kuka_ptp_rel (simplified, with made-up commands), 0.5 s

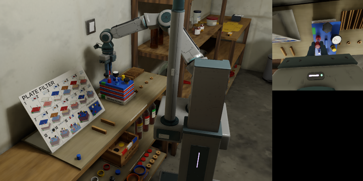R joints -43 47 50 81 -36 69 23, 230 562 201, 0 1 -100, 96 -28 -1, 17. Torso joints 528. Base. Camera -1087 78 833, 85 20 -48, 23 -97 0

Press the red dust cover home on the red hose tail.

PTP_REL {A1 0.02, A2 0.90, A3 -0.53, A4 0.46, A5 -0.66, A6 -1.19, A7 0.62}
GRIP(0.0)
